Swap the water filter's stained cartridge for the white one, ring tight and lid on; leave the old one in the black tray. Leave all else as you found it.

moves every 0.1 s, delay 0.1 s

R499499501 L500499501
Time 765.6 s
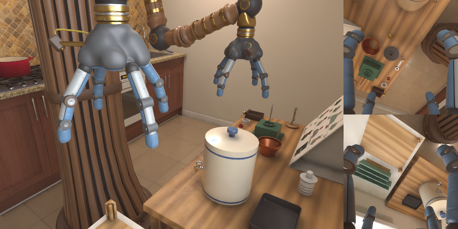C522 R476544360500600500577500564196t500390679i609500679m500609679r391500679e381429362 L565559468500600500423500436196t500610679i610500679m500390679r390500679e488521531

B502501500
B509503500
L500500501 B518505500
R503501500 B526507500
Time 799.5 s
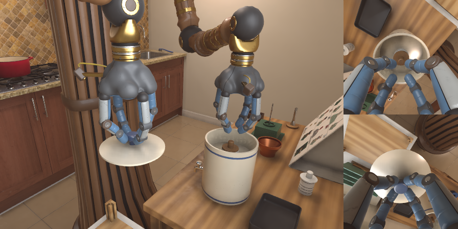C522 R478563377500600500577500564024t500480678i521502678m500523679r477502679e399434342 L548571410500600500425500434033t500526679i526500679m500474679r474500679e521520510

Rt503522486 L499519503
Rt503522486 L499523503
Rt503522486 L499522502
Rt503522486 L500518502e504499500
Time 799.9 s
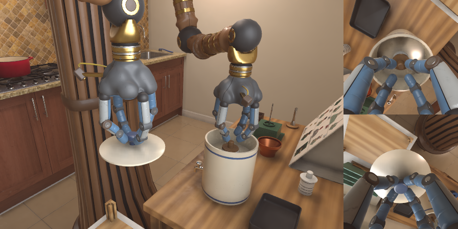C522 R478563377500600500577500564024t500480678i521502678m500523679r477502679e399434342 L548580410500600501425500434033t500526679i526500679m500474679r474500679e520520510

Rt503522486 L500514502t500498500i498500500m500501500r502500500
Rt503522486 L501508502t500495500i495500500m500505500r505500500
Rt503522486 Lt500495500i494500500r505500500
Rt503522486 L500499501t500495500i494500500m500505500r506500500
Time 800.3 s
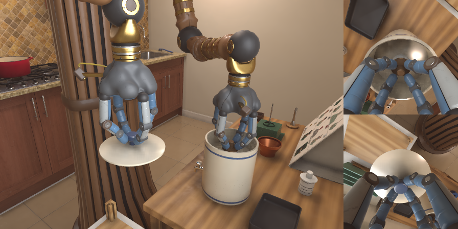C522 R478563377500600500577500564024t500480678i521502678m500523679r477502679e399434342 L548585410500600500425500434027t500523679i523500679m500476679r476500679e519521511

Rt503522486 Lt500495500i494500500m500505500r506500500
Rt503522486 L500500502t500495500i494500500m500505500r506500500
Rt503522486 Lt500495500i494500500m500505500r506500500
Rt503522486 Lt500499500i498500499m500506500r504500499
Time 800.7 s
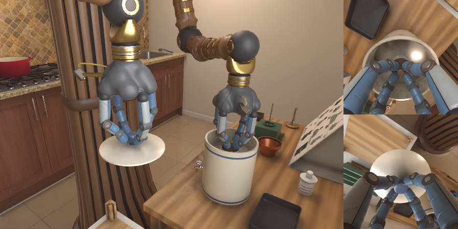C522 R478563377500600500577500564024t500480678i521502678m500523679r477502679e399434342 L548585410500600500425500434016t500517680i517500680m500482679r483500680e519521511

Rt503522486 Lt500497498i494500497m500504498r505500497
Rt503522486 L500499502t500488493i481500489m500516490r518500489
Rt503522486 L500491502500504500500t500479487i469500480m500527481r529500480
Rt503522486 L500479501500508500500t500475484i464500474m500533476r535500475
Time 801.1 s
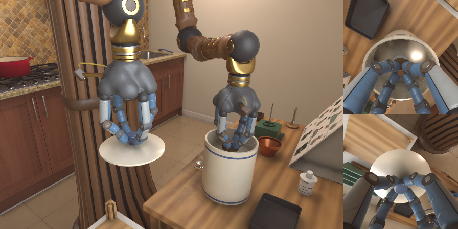C522 R478563377500600500577500564024t500480678i521502678m500523679r477502679e399434342 L548585410500600500424500435013t500516679i516500679m500484679r484500679e519521511

Rt503522486 L500471502500509500500
Rt503522486 L500467502500509500500t500477485
Rt503522486 L501464501500510501500i466501475
Rt503522486 L502463499500510501500
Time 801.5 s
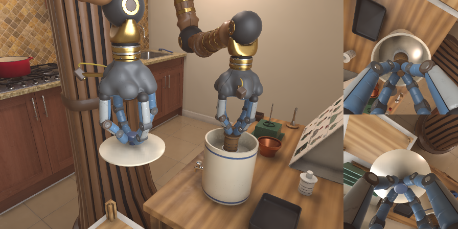C522 R478563377500600500577500564024t500480678i521502678m500523679r477502679e399434342 L548572410500600500416500446011t500515678i515499679m500485678r484500679e521520511

Rt503522486 L508464490501510500500
Rt503522486 L517466479501510500500e544480475
Rt503522486 L524474469500509501500e548475469
Rt503522486 L529485464500509501500e542472466
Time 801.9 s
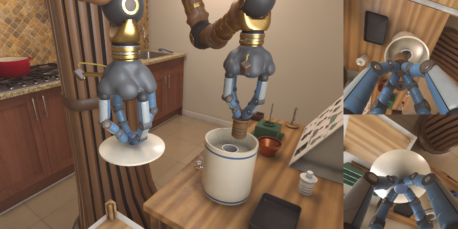C522 R478563377500600500577500564024t500480678i521502678m500523679r477502679e399434342 L553557403501600500408501460011t500515678i515499679m500485678r484500679e532515504

Rt503522486 L529495462500510500500e536471464
Rt503522486 L529503462499509500500e530470465
Rt503522486 L527515466499509500500
Rt503522486 L523527471499510500500
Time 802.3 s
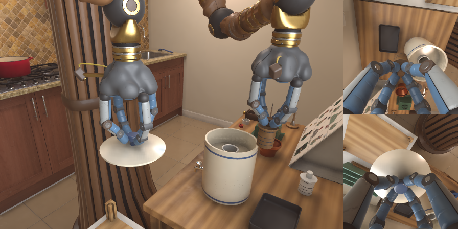C522 R478563377500600500577500564024t500480678i521502678m500523679r477502679e399434342 L566557385500600501404500473011t500515678i515499679m500485678r484500679e548503489

Rt503522486 L517537479498510500500
Rt503521486 L511542487498509500500
Rt503521486 L506540495498509500500
Rt503521486 L503535499498510499500
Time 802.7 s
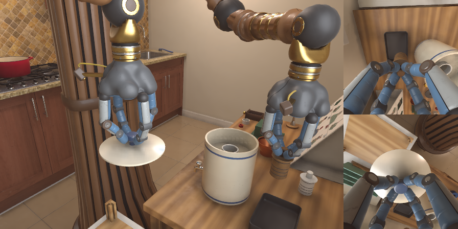C522 R478563377500600500577500564024t500480678i521502678m500523679r477502679e399433342 L572576376499600502401499490011t500515678i515499679m500485678r484500679e550495477

Rt503521487 L501526501498510499500
Rt503521487 L500518503498509500500
Rt503521487 L500509503499506500500
Rt503521487
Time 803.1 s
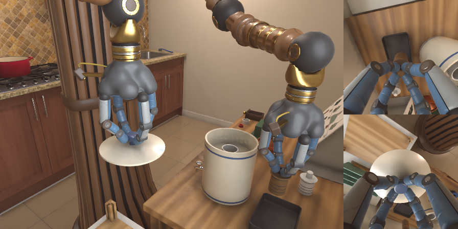C522 R478563377500600500577500564024t500480678i521502678m500523679r477502679e399433342 L572584376500600501400500502011t500515678i515499679m500485678r484500679e549496476

Rt503521487 L500499502
Rt503521487
Rt503521487
Rt503521487 Li466502475m501532476r534500476
Rt503521486
Rt503521486m496465475
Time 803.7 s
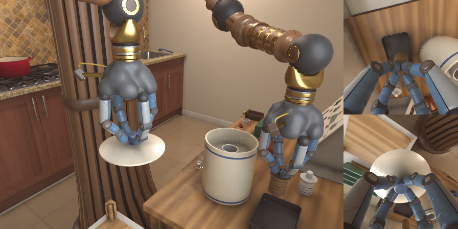C522 R478563377500600500577500564024t500480678i521502678m500523679r477502679e399433342 L573584376500600501400500503011t500515678i515500679m500485678r484500679e549496477

Rt503521487
Rt503521487
Rt503521487 L499498502
Rt503521487
Rt503521487 L500502503
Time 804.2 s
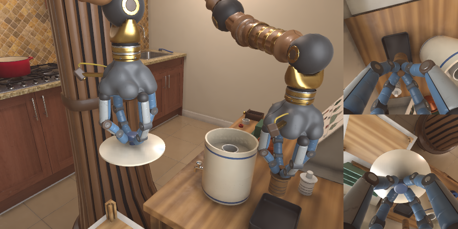C522 R478563377500600500577500564024t500480678i521502678m500523679r477502679e399433342 L572584376500600501400500503011t500515678i515500679m500485678r484500679e549496477

Rt503521487 L502511503e502495494
Rt503521487 L503520503e501493491
Rt503521487 L505528504
Rt503521487 L505533504
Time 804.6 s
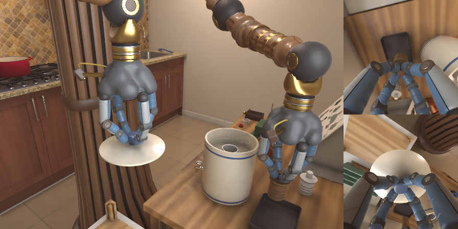C522 R478563377500600500577500564024t500480678i521502678m500523679r477502679e399434342 L573590376500600501400500503011t500515678i515500679m500485678r484500679e549495475

Rt503521487 L504531504
Rt503521487 L502526504
Rt503521487 L501520503
Rt503521487 L500516503
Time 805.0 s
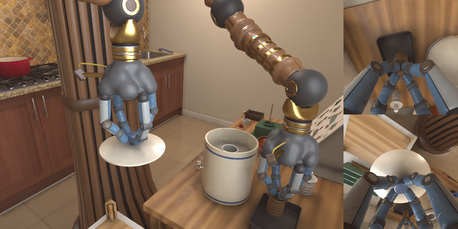C522 R478563377500600500577500564024t500480678i521502678m500523679r477502679e399434342 L575604377500600501400499503011t500515678i515500679m500485678r484500679e546492469

Rt503521487 L499512503
Rt503521487 L499507502t500486492i478502487m501520488r521500487
Rt503521487 L500502502t500498499i496500498m500504498r504500498
Rt503521487 Lt500501500i501500500m500499500r499500500
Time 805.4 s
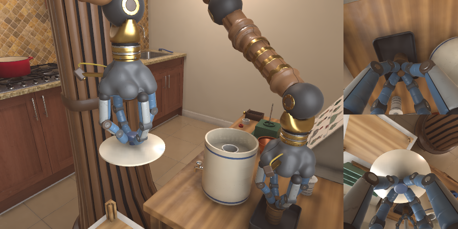C522 R478563377500600500577500564024t500480678i521502678m500523679r477502679e399434342 L575611377500600501400500503011t500516678i515500679m500485678r484500679e543490463

Rt503521487 Lt500501500i501500500m500499500r499500500
Rt503521487 Lt500502499i502500499m500498499r499500499
Rt503521487 Lt500502499i502500499m500498499r498500499
Rt503521487 Lt500508499i509500499m500492499r492500499
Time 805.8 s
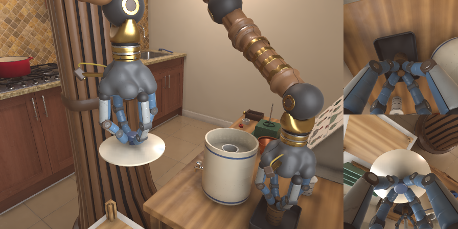C522 R478563377500600500577500564024t500480678i521502678m500523679r477502679e399434342 L575611377500600501400500503017t500518679i518500679m500482678r482500679e543489463

Rt503521487 Lt500508500i510500499m500492500r491500500
Rt503521487 Lt500505501i507500500m500494501r493500501
Rt503521487 Lr497500501
Rt503521487 Li500500501
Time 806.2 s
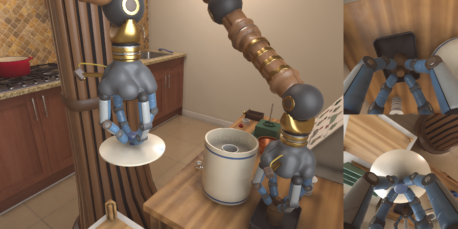C522 R478563377500600500577500564024t500480678i521502678m500523679r477502679e399434342 L575611377500600501400500503032t500525679i527500679m500474678r474500679e543489463

Rt503521487
Rt503521487
Rt503521487 L499497504
Rt503521487
Rt503521487
Rt503521487 L499497503
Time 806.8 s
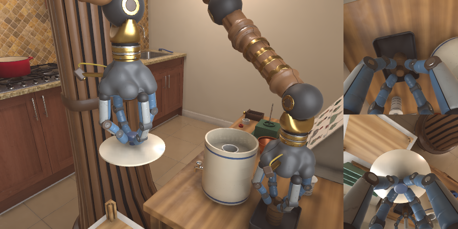C522 R478563377500600500577500564024t500480678i521502678m500523679r477502679e399434342 L575611377500600501400500503031t500525679i526500679m500475679r474500679e543490464

Rt503521487
Rt503521487
Rt503521487 L500489503
Rt503521487 L500478503
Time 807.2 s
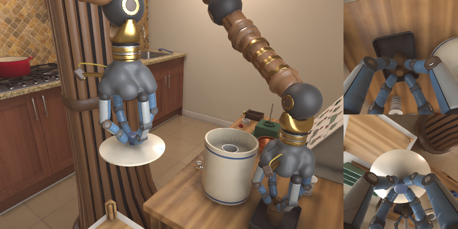C522 R478563377500600500577500564024t500480678i521502678m500523679r477502679e399434342 L575611377500600501400500503031t500525679i526500679m500475679r474500679e543490464

Rt503521487 L500468504
Rt503521487 L500461504
Rt503521487 L503455505e514500515
Rt503521487 L506452508
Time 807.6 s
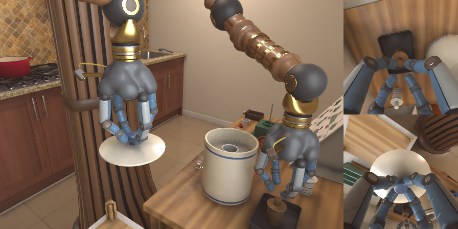C522 R478563377500600500577500564024t500480678i521502678m500523679r477502679e399434342 L575598377500600500400500503031t500525679i526500679m500475679r474500679e547495474

Rt503521487 L512451512
Rt503521487 L517454516
Rt503521487 L524463523
Rt503521487 L531473530e516497517
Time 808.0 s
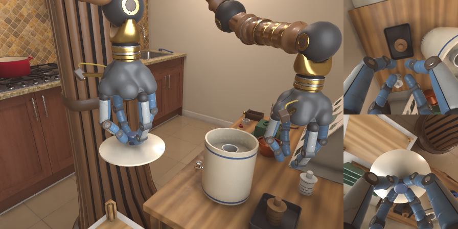C522 R478563377500600500577500564024t500480678i521502678m500523679r477502679e399434342 L580576381501600499400501503031t500525679i526500679m500475679r474500679e553497483

Rt503521487 L536485534e516497518
Rt503521487 L539494536e514497517
Rt503521487 L539504536e511497516
Rt503521487 L537512534e510497513
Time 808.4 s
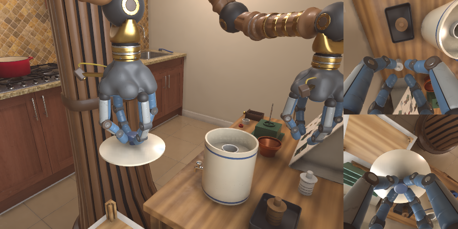C522 R478563377500600500577500564024t500480678i521502678m500523679r477502679e399434342 L596569395500600500400500503031t500525679i526500679m500475679r474500679e559498494

Rt503521487 L531523529e507498508
Rt503521487 L524532523e504498503
Rt503521487 L514535515e501497497
Rt503521487 L507533507
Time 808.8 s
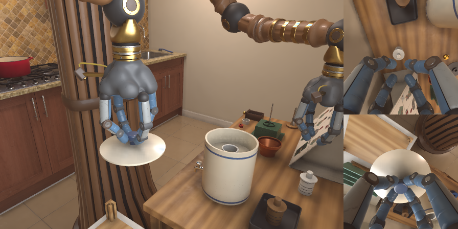C522 R478563377500600500577500564024t500480678i521502678m500523679r477502679e399433342 L611581408499600501400499503031t500525679i526500679m500475679r474500679e561498499

Rt503521487 L501525503
Rt503521487 L499517502
Rt503521487 L499509501
Rt503521487
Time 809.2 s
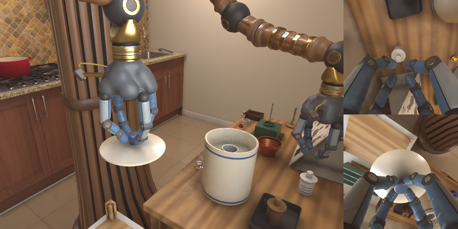C522 R478563377500600500577500564024t500480678i521502678m500523679r477502679e399434342 L612591409499600501400499503031t500525679i526500679m500475679r474500679e561498497

Rt503521487
Rt503521487
Rt503521487
Rt503521487
Rt503521487 L499499501
Rt503521487 L499500500
